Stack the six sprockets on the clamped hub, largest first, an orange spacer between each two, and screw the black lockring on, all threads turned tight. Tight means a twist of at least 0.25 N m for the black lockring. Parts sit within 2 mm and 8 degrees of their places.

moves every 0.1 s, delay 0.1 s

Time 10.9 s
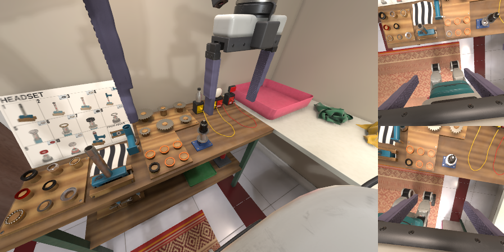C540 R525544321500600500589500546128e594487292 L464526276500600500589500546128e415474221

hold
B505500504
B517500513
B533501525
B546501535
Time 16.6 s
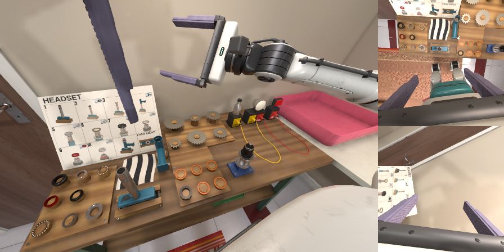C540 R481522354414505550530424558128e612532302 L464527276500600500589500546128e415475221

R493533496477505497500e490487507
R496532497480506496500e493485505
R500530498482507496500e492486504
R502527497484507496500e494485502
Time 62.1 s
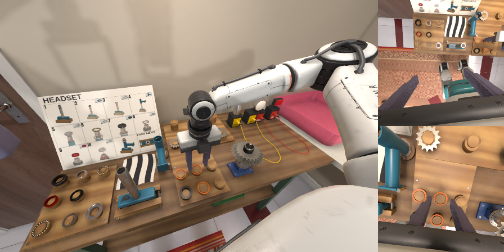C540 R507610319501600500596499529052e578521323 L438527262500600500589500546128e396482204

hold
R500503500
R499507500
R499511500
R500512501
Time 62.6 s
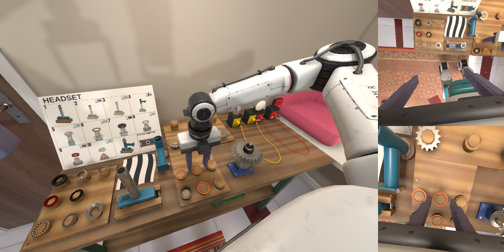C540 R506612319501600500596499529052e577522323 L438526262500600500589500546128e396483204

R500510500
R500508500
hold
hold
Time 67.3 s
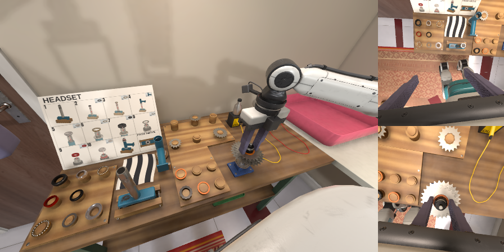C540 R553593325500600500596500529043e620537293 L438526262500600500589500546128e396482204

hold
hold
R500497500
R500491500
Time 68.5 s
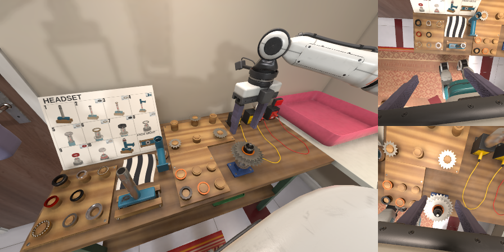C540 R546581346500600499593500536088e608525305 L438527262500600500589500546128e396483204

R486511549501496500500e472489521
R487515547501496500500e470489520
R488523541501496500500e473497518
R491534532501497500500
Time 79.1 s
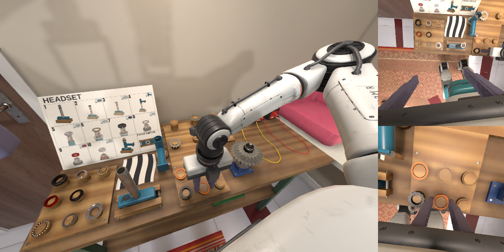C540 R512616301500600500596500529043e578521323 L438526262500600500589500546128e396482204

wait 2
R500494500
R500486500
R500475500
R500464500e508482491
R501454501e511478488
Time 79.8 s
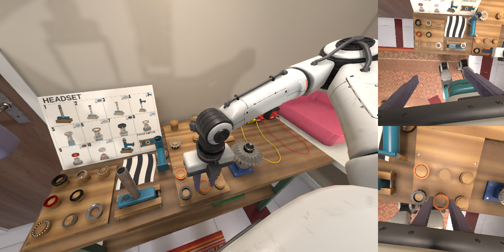C540 R512608301500600500596500529043e581516320 L438526262500600500589500546128e396483204

R505450503
R517454510
R528461516
R538473522
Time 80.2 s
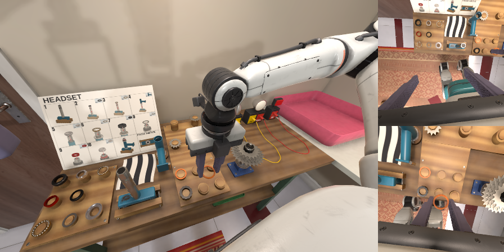C540 R518586305499600500596500529043e593513313 L438527262500600500589500546128e396483204

R545484525
R548490527
R548492528
R546493527
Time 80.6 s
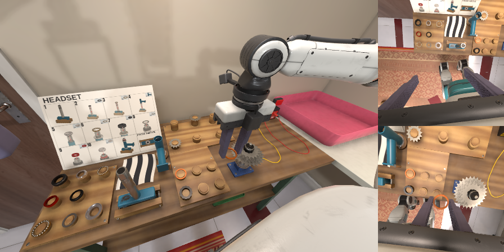C540 R535580315499600500596501529043e611525302 L438526262500600500589500546128e396483204

R543496525
R533506519
R521515513
R510518507
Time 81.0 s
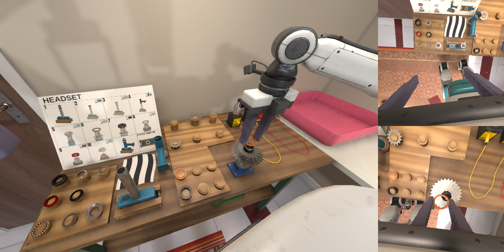C540 R552581324500600500596500529043e618534295 L438526262500600500589500546128e396483204

R504516502
R501510500
hold
hold
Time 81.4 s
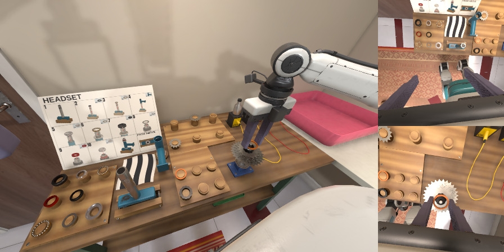C540 R553586325500600500596500529043e619535294 L438526262500600500589500546128e396482204

R500500500
hold
R500503500
R500506500
R500509500
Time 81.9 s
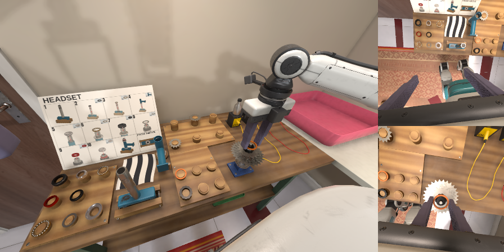C540 R553587325500600500596500529043e619536294 L438526262500600500589500546128e396482204

R500511500
R500511500
R500510500
R500506500
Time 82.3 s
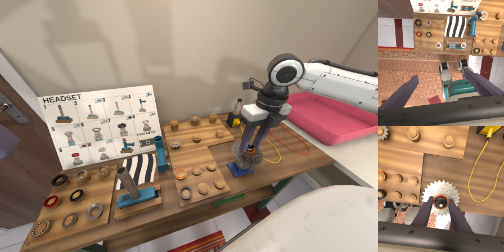C540 R553592325500600500596500529043e619537294 L438526262500600500589500546128e396482204

R500502500
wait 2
R500500500500500500510
R500500500500500500509
hold
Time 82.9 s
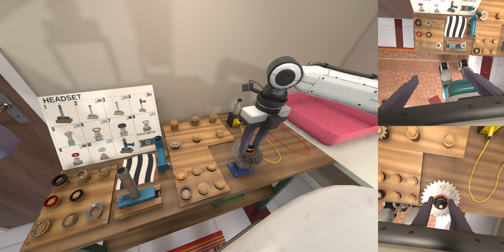C540 R553592325500600500596500529048e619537293 L438526262500600500589500546128e396482204

hold
R500497500
R500491500
R499480502
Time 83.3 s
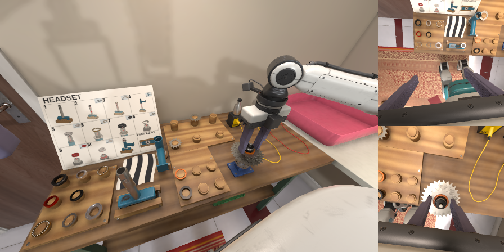C540 R553589325500600500596500529052e619537294 L438526262500600500589500546128e396482204

R497467504
R490468514501500500528e488478513
R481482530
R474495542501500500500
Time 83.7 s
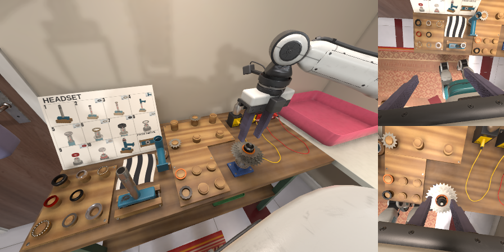C540 R547578334500600501596499529064e614528300 L438526262500600500589500546128e396482204

R471503545502500501500
R471505545503500501500
R471505546e467483523
R470506546503500501500e464484522
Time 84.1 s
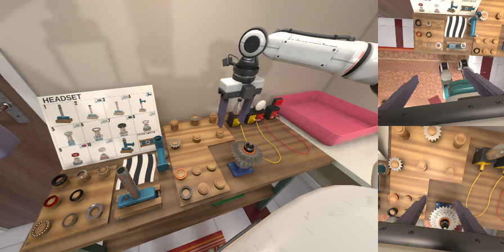C540 R536580351500600503596500529080e600519311 L438526262500600500589500546128e396482204

R471506546
R471506546503500501500
R471506546503500501500
R471506546503500501500
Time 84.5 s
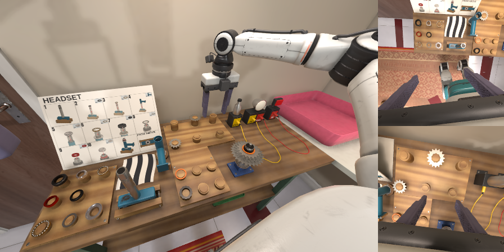C540 R523582371499600505596500528080e582517320 L438527262500600500589500546128e396482204

R471506546503500501500e452503516
R472511544503500501500e451507513
R473519542503500501500e449515511
R479529534503500500500
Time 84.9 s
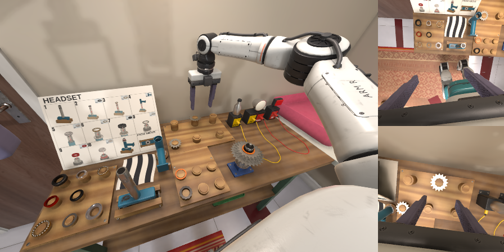C540 R511586390497600508596500528080e559520326 L438526262500600500589500546128e396482204

R487537523
R494536512
R498527505
R500515502
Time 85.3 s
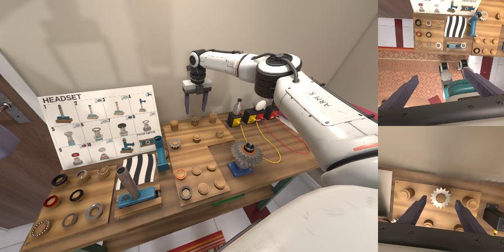C540 R507600396498600510596499528080e551529328 L438526262500600500589500546128e396482204

hold
hold
R500500500
hold
R500502500
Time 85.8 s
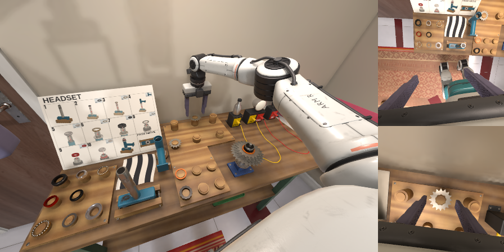C540 R507602396498599510596499528080e551530328 L438526262500600500589500546128e396482204

R500504500500502500500
R500508500500504500500
R500511500500505500500
R501512499500504500500
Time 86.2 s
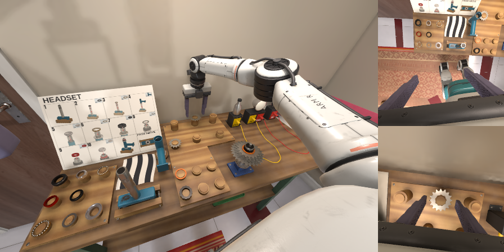C540 R507604396498599510597499525080e551531328 L438526262500600500589500546128e396482204

R501511499
R500508500500501500500
hold
hold
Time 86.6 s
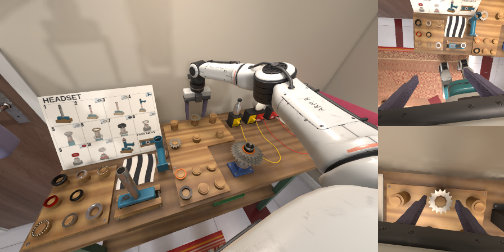C540 R507608396499599510598499522080e551533328 L438526262500600500589500546128e396482204

hold
R500500500500500500481
hold
hold
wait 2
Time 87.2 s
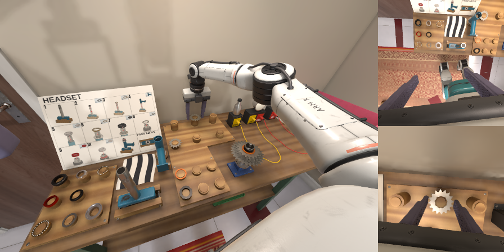C540 R507608396499599510598499521069e551533328 L438526262500600500589500546128e396482204

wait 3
R500495500
R500487500
R500476500e500486498
R501467499e501481497
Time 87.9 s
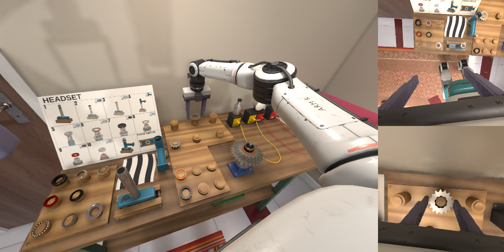C540 R507603396498599510598499521069e551530328 L438526262500600500589500546128e396482204

R504459493e511477495
R510458485500501500500e523475495
R517467474500503500500e540477492
R524480463499503500500e551482489
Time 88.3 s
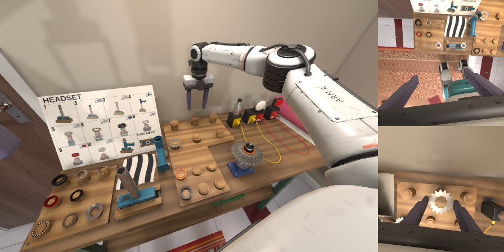C540 R510587392499599511598499520069e562519326 L438527262500600500589500546128e396482204

R527489458499503500500e554487485
R528494456499504500500e550493484
R528496455498504500500e547498482
R528496455498504500500e544502481
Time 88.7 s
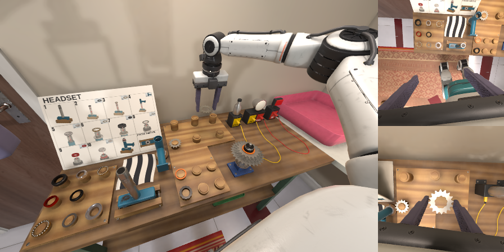C540 R523582371499599512599500514069e584516319 L438527262500600500589500546128e396483204

R529496456499504500500e541505480
R529496456499503500500e539508478
R528496456499503499500
R528496456498504499500
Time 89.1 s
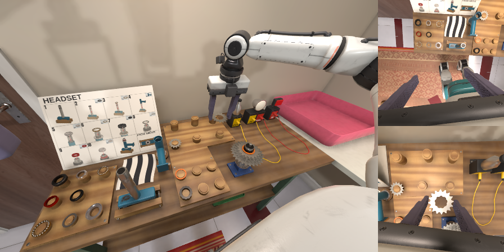C540 R534581354499599512599500510069e602519309 L438527262500600500589500546128e396483204

R528495456498504500500
R529496456499504500500
R528497458499504499500
R525500462498503499500
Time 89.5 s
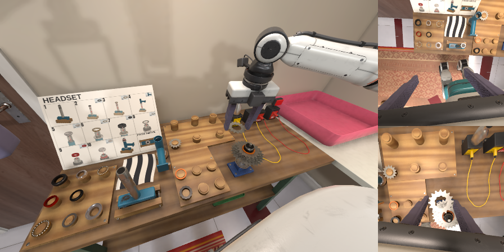C540 R546579335499599512600500504069e615529298 L438526262500600500589500546128e396483204

R517508473498502499500
R510517484
R505518493499501500500
R502515498
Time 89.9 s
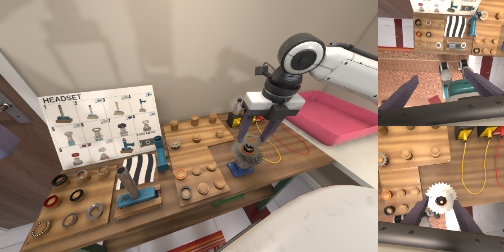C540 R552583325501599510600499502069e620537292 L438526262500600500589500546128e396482204

R500508500500500500500
R500503500
hold
hold
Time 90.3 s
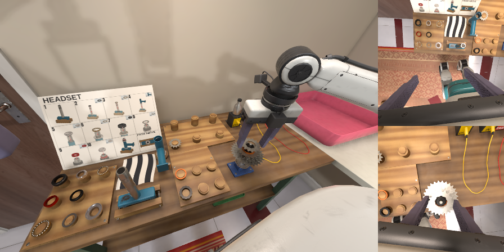C540 R553586325500599510600499501069e620537292 L438526262500600500589500546128e396482204

R500502500
R500505501
R500508501
R500510500
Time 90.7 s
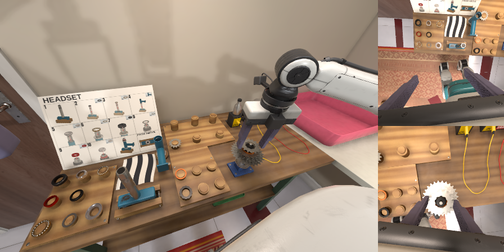C540 R553588325500599510600500501069e621538292 L438526262500600500589500546128e396482204

R500509500
R500508500
R500505500
hold
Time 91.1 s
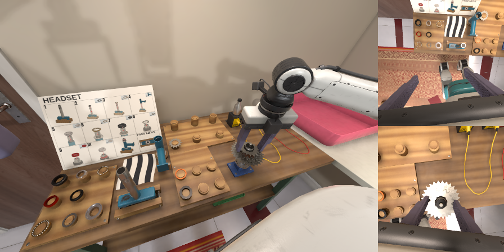C540 R553592325500599511600500501069e621539291 L438526262500600500589500546128e396482204

hold
R500500500500500500511
hold
hold
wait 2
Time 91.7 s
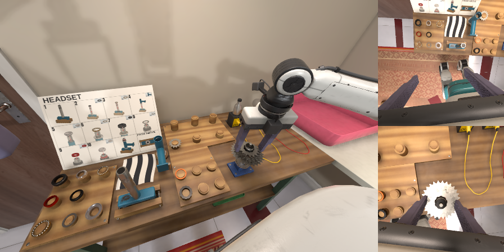C540 R553592325500599511600500501080e621539291 L438526262500600500589500546128e396482204

hold
R500497500
R500491500
R498480500
R495468499500499500500
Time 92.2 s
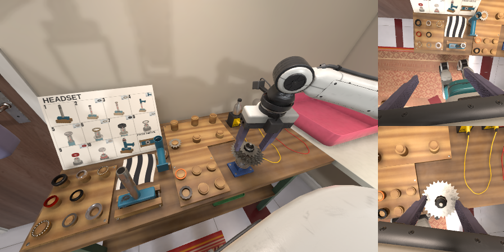C540 R553589325500599510600500501080e620538292 L438526262500600500589500546128e396482204

R483470497499496500472
R465484494498491499500e479465524
R452497492498488499500e469457528
R448503492497488499500
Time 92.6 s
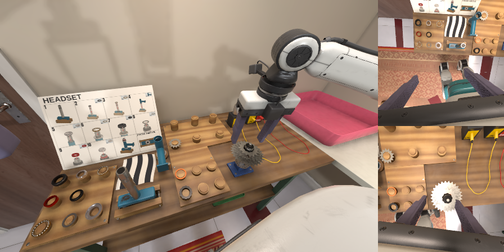C540 R542579323500600509599499511080e611524301 L438526262500600500589500546128e396482204

R448506491497487500500
R448507491497487501500
R448508491497487501500
R447508491497486501500e450480520
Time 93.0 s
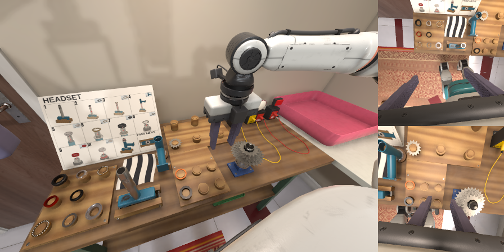C540 R520581319501600505596498529052e591512313 L438526262500600500589500546128e396482204

R448510492498487501500e449486518
R450514492498487500500e449495517
R457524493498489500500e454504515
R468537495498492501500e464512513
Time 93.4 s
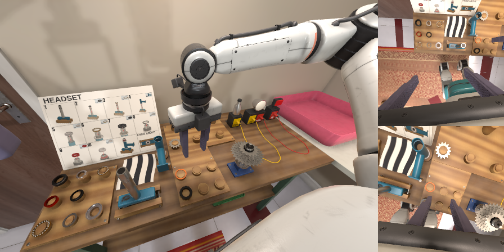C540 R498587316501600501588498547052e569508321 L438527262500600500589500546128e396483204

R481545497499495501500e476517511
R492546499e486519509
R498538500
R500525500
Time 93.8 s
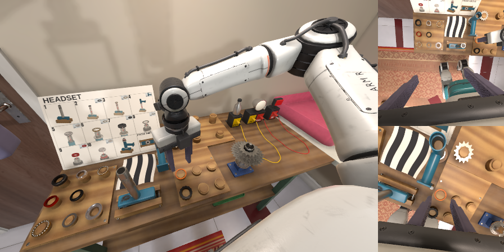C540 R491605315501600500585499552052e561515324 L438527262500600500589500546128e396482204

R500514500
hold
hold
R501500500
